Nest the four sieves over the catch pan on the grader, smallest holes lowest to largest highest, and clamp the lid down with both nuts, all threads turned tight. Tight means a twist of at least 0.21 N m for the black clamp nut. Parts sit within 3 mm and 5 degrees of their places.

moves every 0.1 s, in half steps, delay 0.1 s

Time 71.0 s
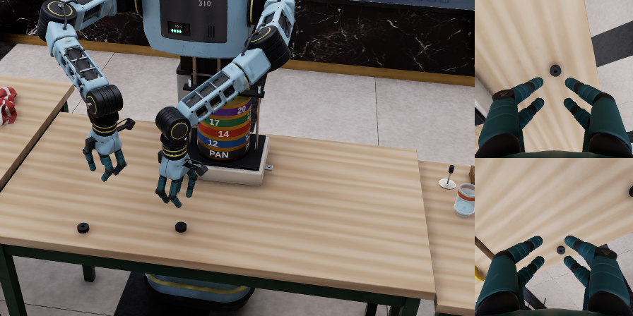C536 R424749577488599511572516432032t518476631i519524630m481524631r481476631e392672634 L472760564501600501450502413031t519524631i519477631m481477631r481524631e528675607

hold
hold
hold
hold
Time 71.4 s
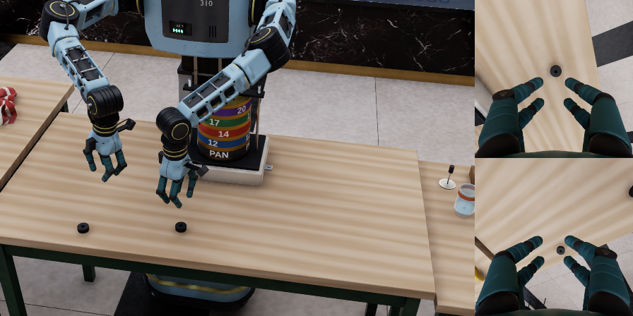C536 R423749576489599511572516432032t518476631i519524630m481524631r481476631e392673634 L472761564502600502450502413031t519524631i519477631m481477631r481524631e527676607

hold
hold
hold
hold
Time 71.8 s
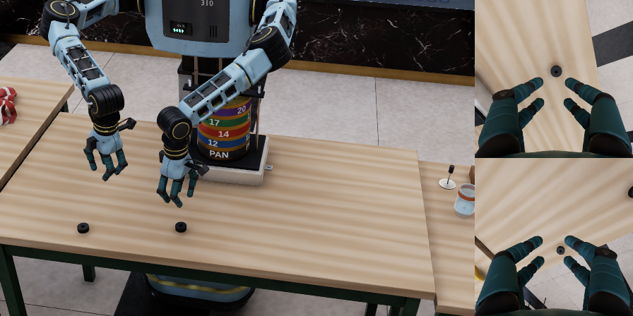C536 R424749577488599511572516432032t518476631i519524630m481524631r481476631e392673634 L472760564501600501450502413031t519524631i519477631m481477631r481524631e527676607

R501504502 L501504502
R501518502e504522499 L501518502e496522501
R501536502e502540499 L501536502e498542499
R499552502e505554497 L501552502e496556501
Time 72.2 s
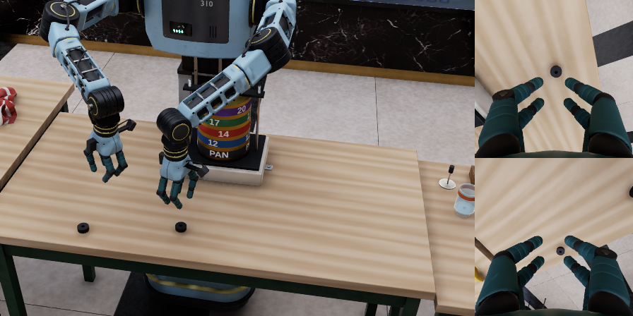C536 R424751577488599511572516432032t518476631i519524630m481524631r481476631e392673634 L472762564501600501450502413031t519524631i519477631m481477631r481524631e527676607

R499558502e505558497 L501558502e496560501
R501554502e502558499 L501554502e498558499
R501540502e502550499 L501540502e500550500
hold
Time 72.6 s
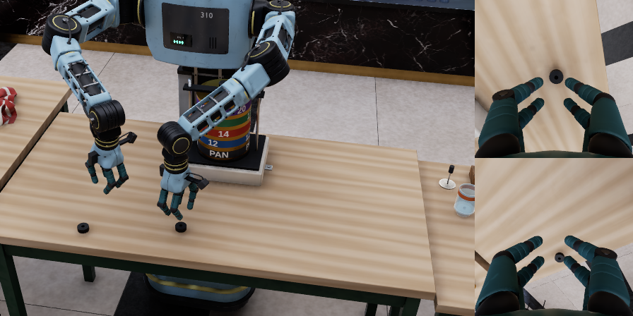C536 R424760576488599511572516432032t518476631i519524630m481524631r481476631e392682634 L472771564502600501450502413031t519524631i519477631m481477631r481524631e527685607

hold
hold
hold
R498502499498492499500 L502496501500492500500
R493504494498484499500 L502492499500484500500
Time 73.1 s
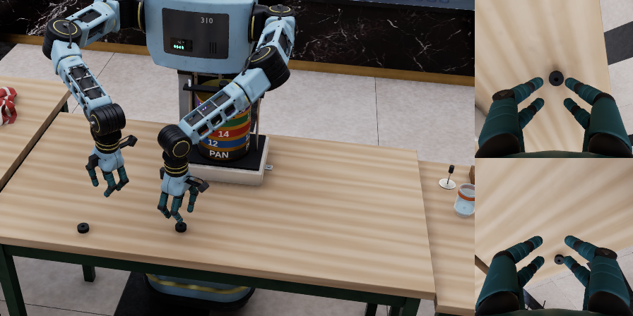C536 R424762576488599511572516432032t518476631i519524630m481524631r481476631e392686634 L472773564501600501450502413031t519524631i519477631m481477631r481524631e527689607

R487506488497474497500 L505486497498472501500
R482508482497464495500 L507484496498464501500
R479510479497458495500 L507490496498460501500
R477510479497456495500 L505498497499462502500
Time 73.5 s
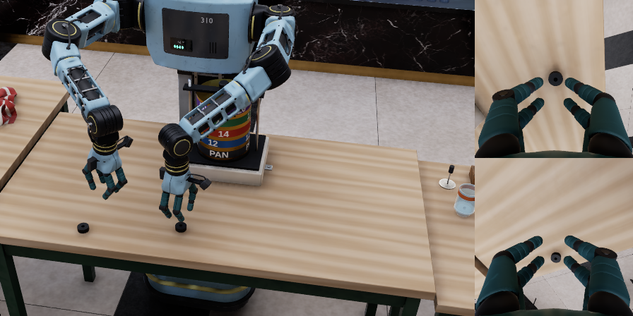C536 R422763574489599508580514442032t518476631i519524630m481524631r481476631e391687634 L473772563501600501462501407031t519524631i519477631m481477631r481524631e528688607

R475510478497456495500 L502508499499470502500
R475510478497454495500 L502512501498476501500
R475510478495454494500 L501510502
R478510477495454494500 L501506502498492499500
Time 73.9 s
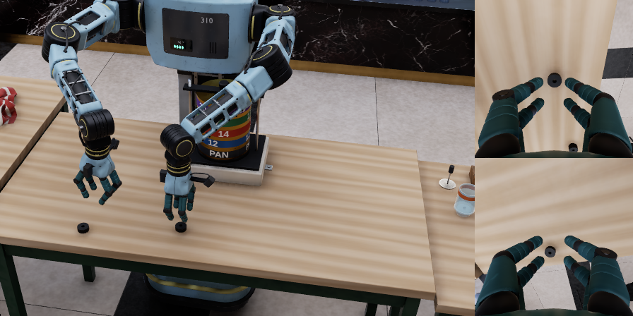C536 R418765570490599504593511464032t518476631i519524630m481524631r481476631e391689634 L473772563500600500481500402031t519524631i519477631m481477631r481524631e529688607

R477512479498454493500
R478512477500454494500e512510495 L501500502
R478512477500454494500e514510494
R478512477500456494500e517516492
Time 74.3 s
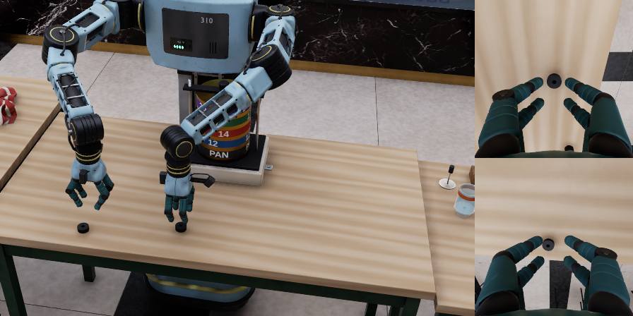C536 R414767566494600501599506491032t518476631i519524630m481524631r481476631e390691635 L473773563500600500484500401031t519524631i519477631m481477631r481524631e528688607

R479512479500456494500
R480512482500456494500
R486512485499460496500
R488514490499468496500
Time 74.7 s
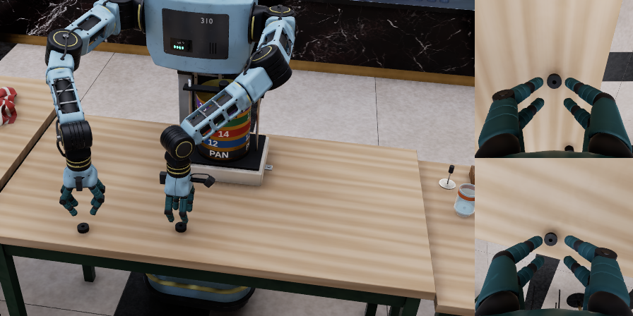C536 R410770562498600500599502517032t518476631i519524630m481524631r481476631e392694634 L473773563500600500484500401031t519524631i519477631m481477631r481524631e528688607

R493516496499476498500
R498516499501480498500
R501512502
hold
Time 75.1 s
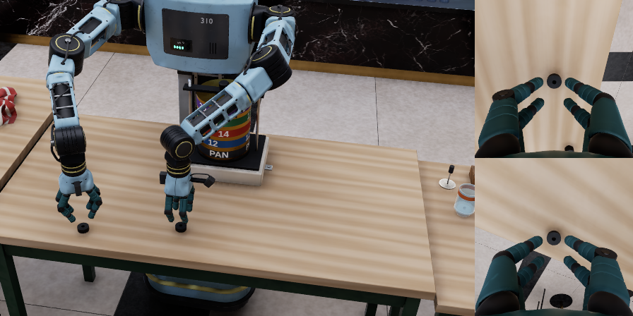C536 R408772560500600500594500533032t518476631i519524630m481524631r481476631e394697633 L473773563500600500484500401031t519524631i519477631m481477631r481524631e528688607

R501500502
hold
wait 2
R501508502498500499500t500504500i500496500m500495500r500505500 L501508502t500496500i500506500m500504500r500495500
R501518502 L501518502
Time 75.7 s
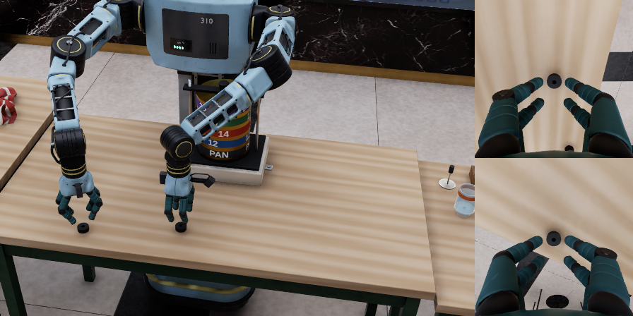C536 R409773560500600500594500535032t518476631i519524630m481524631r481476631e395697633 L473773563500600500484500401031t519524631i519477631m481477631r481524631e528688607

R501530504t500504500m500495500 L501530502501500502500t500496500i500506500m500504500r500495500
R501536504t500504500i500496500m500495500r500505500 L501536502t500496501i500506500m500504501r500495500
R501540502t500504500m500495500r500504500 L501540502t500496501i500506500m500504501r500495500
R501540502t500504500i500497500m500495500r500504500 L501540502t500495500i500506500m500505500r500495500
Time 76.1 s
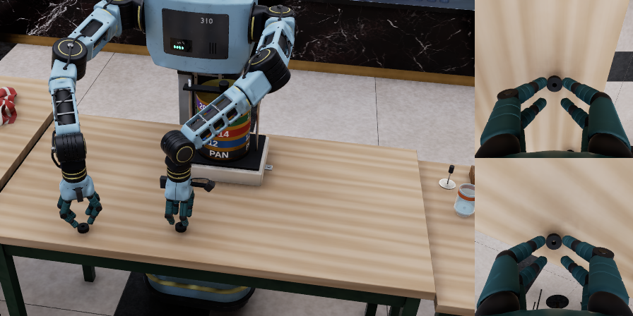C536 R408777560500600500594500535024t518480631i519520630m481519631r481481631e396700633 L473777563500600500484500401021t519520631i519482631m481480631r481519631e528691607

R501534502t500504500i500497500m500495500r500504500 L501536502t500494500i500506500m500506500r500495500
R501528504t500504500i500497500m500495500r500504500 L501528502t500494500i500506500m500506500r500495500
Rt500504500i500497500m500495500r500504500 L501516502t500494500i500506500m500506500r500495500
Rt500504500i500497500m500495500r500504500 Lt500494500i500501500m500506500r500499500
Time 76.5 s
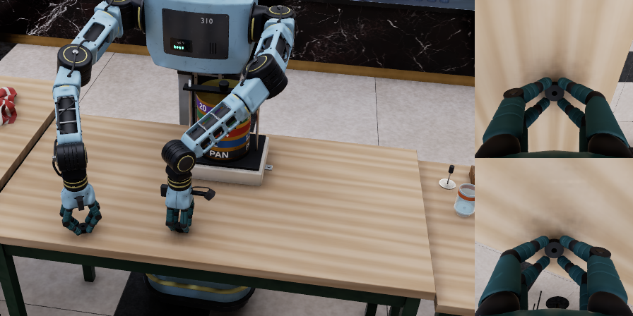C536 R408784560501600500594500535014t518486631i519516630m481512631r481486631e399704632 L473784563499600501484500401006t519512631i519490632m481487631r481513631e526695607

Rt500504500i500497501m500495500r500504500 Lt500498499i500502499m500502499r500498499
R501500502t500504500i500497501m500495500r500504500 Lt500496498i500508496m500506497r500493497
Rt500505500i500502500m500495499r500505500 Lt500494496i500512494m500511494r500489495
Rt500505500i500502500m500495499r500499500 Lt500492496i500514493m500513494r500486494
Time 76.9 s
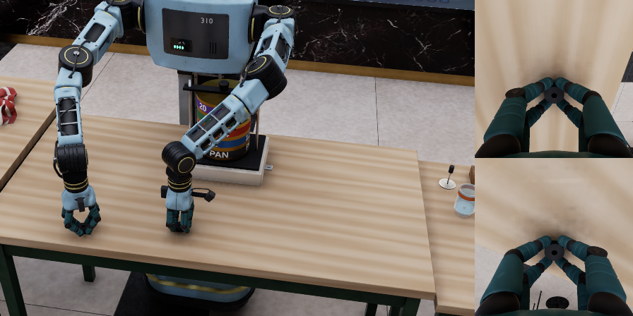C536 R409785560500600500593500535008t518489631i519513631m481509632r481490631e399704632 L473785563499600500484500401001t519509631i519492631m481490631r481511631e526696607

Rt500506500r500499500 Li500513494
Rt500503498i500494498m500494497r500505498 Lr500488495
Rt500505497i500489497m500489495r500511496
R501498504t499508495i500485494m500485492r500515493 L501496502
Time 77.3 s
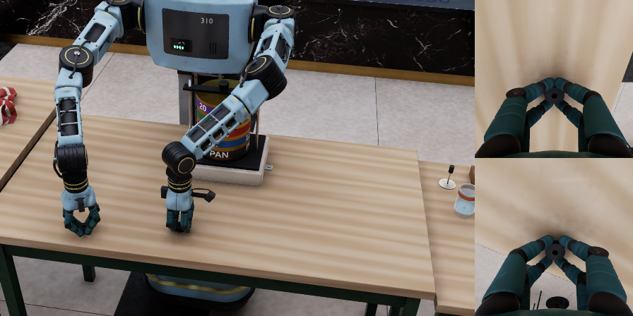C536 R409785560500600500593500535007t519492632i519515631m481508632r481491631e399704632 L473785563499600500484500401000t519508630i519494630m481492630r481509630e526696607

R501484504r500513494 L501484502
R501468504i500487495 L501468502
R501450504 L501452502
R501442504e483464501 L501442504
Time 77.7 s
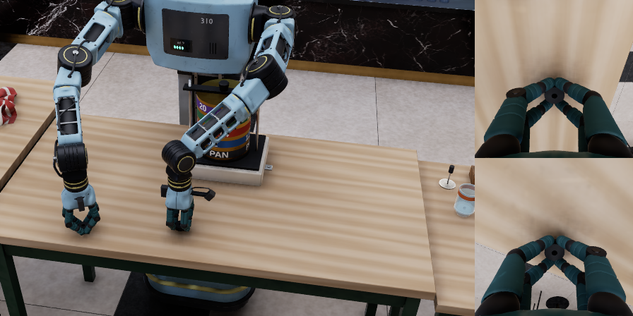C536 R408783560500600500594500535003t519493630i519511630m481506631r481494630e398703633 L473783562499600500484500401000t519508630i519494630m481492630r481510630e527695607

R501444504 L501444502
R501452504 L501452502
R501468502 L501470502
hold
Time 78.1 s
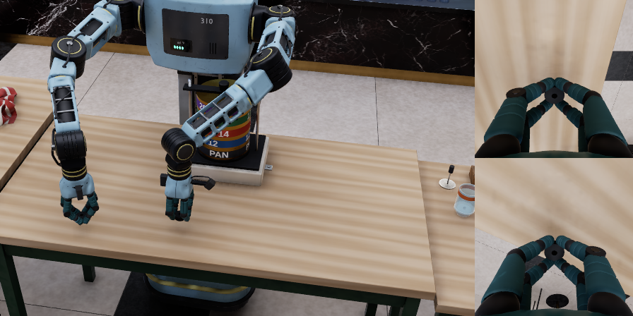C536 R409774560500600499594500535002t519493630i519511630m481506631r481494630e394697633 L473774563499600500484500401000t519508630i519494630m481492630r481510630e529689607

hold
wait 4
R503498505
hold
hold
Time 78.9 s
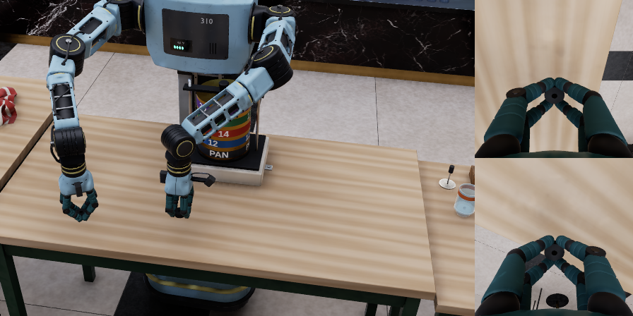C536 R409773560500600500593500535002t519493630i519511630m481506631r481494630e394696633 L473772563499600500484500401000t519508630i519494630m481492630r481510630e529688607

hold
B496501500
B485505500
B469510500
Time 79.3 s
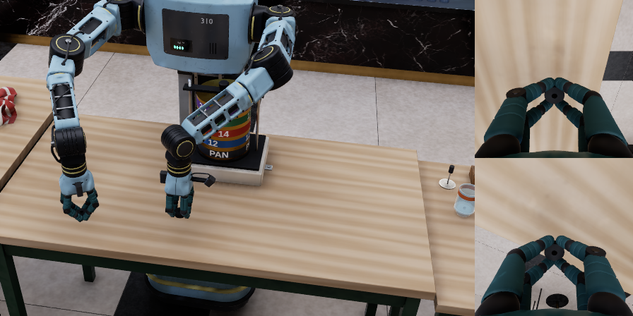C536 R409773560501600500594500535002t519493630i519511630m481506631r481494630e394696634 L473773563499600501484500401000t519508630i519494630m481492630r481510630e529688607

B456514500
B450516501
B451516501
B459514500
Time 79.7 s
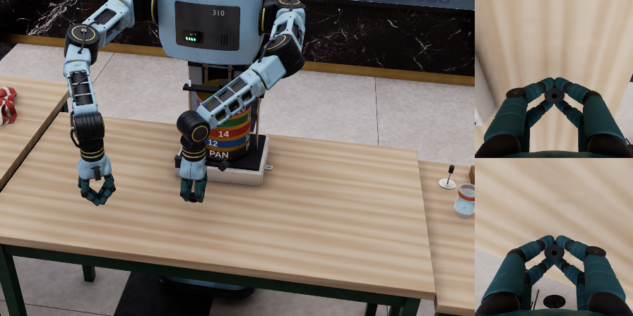C536 R419772579500600499593500536002t519493630i519511630m481506631r481494630e401696649 L483772581499600500484500401000t519508630i519494630m481492630r481510630e538687622

B472509500
hold
hold
hold
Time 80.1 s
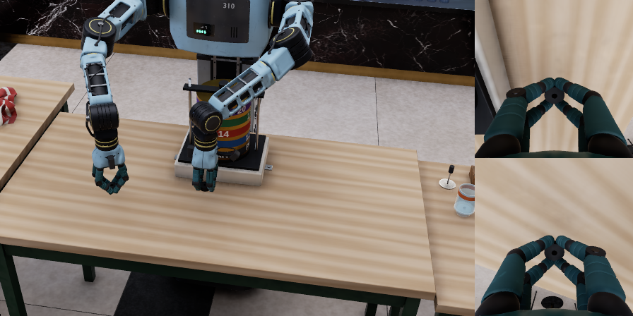C536 R424772588500600499593500536002t519493630i519511630m481506631r481494630e409697660 L488772590499600500485500401000t519508630i519494630m481492630r481510630e543689634

hold
hold
hold
hold
